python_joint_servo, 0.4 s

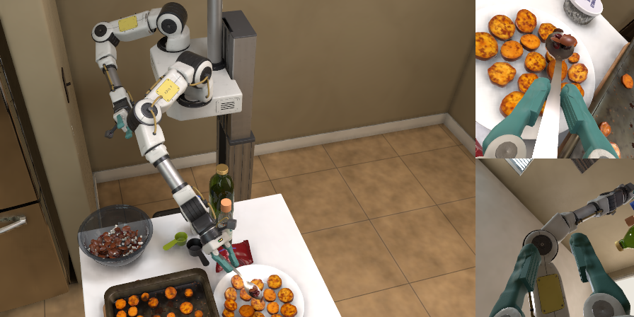R joints 23 103 55 113 84 42 98, 311 211 217, 8 97 23, -45 24 -86, 30. L joints 39 90 -57 80 57 -2 -142, 92 773 116, -38 78 -51, 83 52 18, 10. Torso joints 865. Camera 370 1631 1346, -23 -70 -67, -96 28 3
right.servo_j([0.406, 1.791, 0.962, 1.967, 1.472, 0.725, 1.707])
right.gripper.move(0.030)
left.servo_j([0.673, 1.570, -0.991, 1.402, 0.995, -0.043, -2.474])
left.gripper.move(0.010)
torso.move(0.865)

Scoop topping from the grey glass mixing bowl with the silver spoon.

right.servo_j([0.406, 1.791, 0.962, 1.967, 1.471, 0.725, 1.708])
left.servo_j([0.923, 1.318, -0.677, 1.389, 0.849, -0.095, -2.472])
left.gripper.move(0.000)
